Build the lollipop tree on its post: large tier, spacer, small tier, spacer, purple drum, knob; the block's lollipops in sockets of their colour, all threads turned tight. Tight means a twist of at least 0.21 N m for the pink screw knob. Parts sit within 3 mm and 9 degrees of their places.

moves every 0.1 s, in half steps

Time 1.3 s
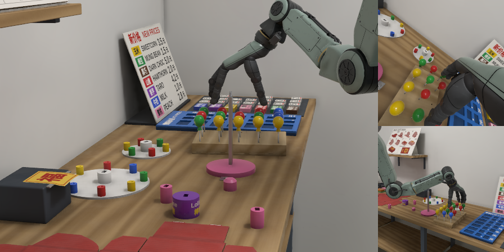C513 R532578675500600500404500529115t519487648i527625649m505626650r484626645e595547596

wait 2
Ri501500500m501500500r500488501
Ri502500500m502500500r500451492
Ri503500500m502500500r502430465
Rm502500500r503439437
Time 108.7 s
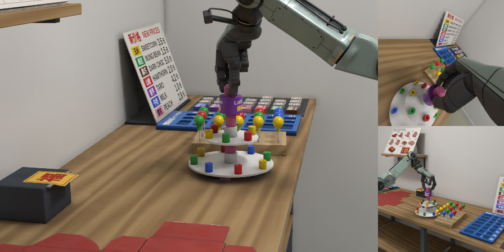C513 R523559618500600500474500597032t519530649i531581650m508581650r487552568e607541567

R502500500500420502500i500501500r500498506
R500500500500422502500r500499506
R500500500500422502500r500499507
R500500500498424500500r500499506
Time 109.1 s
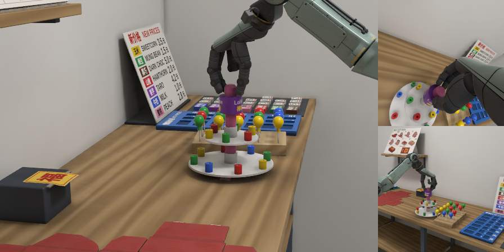C513 R523559618500600500423500564034t519530649i531582650m509582650r487550574e616545570

R500500502498424500500r500498505
R500500502498422502500
R500500500498422502500
R500500500498424500500
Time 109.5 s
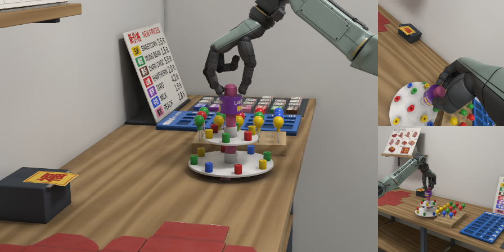C513 R523559618500600500400500509034t519530649i531582650m509582650r487548579e616543578

R500500502498422500500
R500500502498418500500
R500498502498416500500
R500498502498420500500
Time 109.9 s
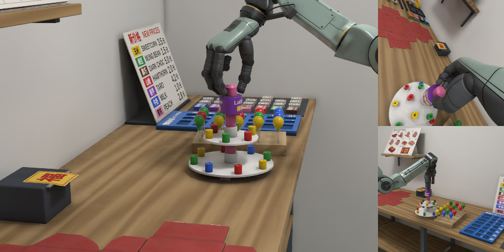C513 R523559618500600500414500449034t519530649i531582650m509583650r487548579e608536589

R500498500498428500500
R500498500498454500500
R500498500500482498500
hold
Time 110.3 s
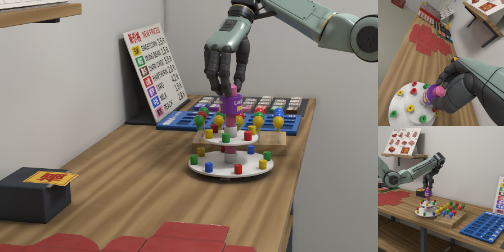C513 R523559619500600500438500422034t519530649i531582650m509583650r487548579e601529594

hold
R500500498t500501500m500499500
R500500500500502500500t500504500i500496500m500495500
Rt500505500
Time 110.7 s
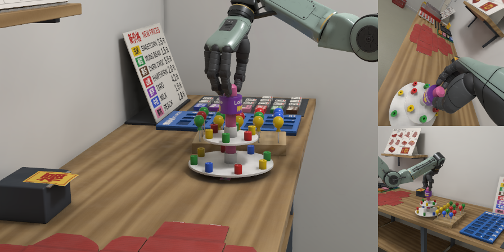C513 R523559619500600500437500422032t519531649i531582650m509581650r487548579e601529594

R500500500500502500500t500505500i500496500m500494500
R500500498500504500500t500504500i500495500
R500500498500508500500t501510498i499496499m499495498r500500499
R500500500500530500500t502520494i499492498m499491496r500500497
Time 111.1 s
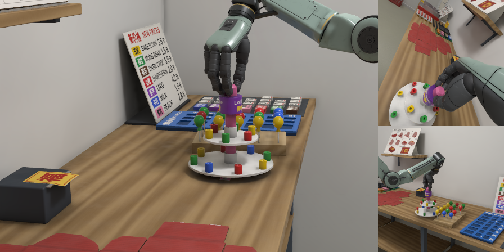C513 R523559618500600500435500424024t519534649i531576650m508577650r487548579e602530594

R500502500500556500500t503523492i499492497m499490495r500500496
R500500498500572500500t502517495i499495498m500493497
R500500498500580502500t502518495i499492498m500491497r500500497
R498500498500584502500r500500497
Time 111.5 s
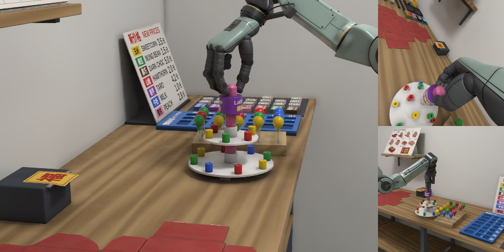C513 R523559619500600499406500467022t519536648i531576649m508576649r487548575e611538586

R498500498500580500500r500500497
R498500498502578500500t502517495i499493498r500501497
R498500498502576500500t502515496i499494498m499492497r500501497
R500500498502576500500t502514496i499495498m500493497r500501497
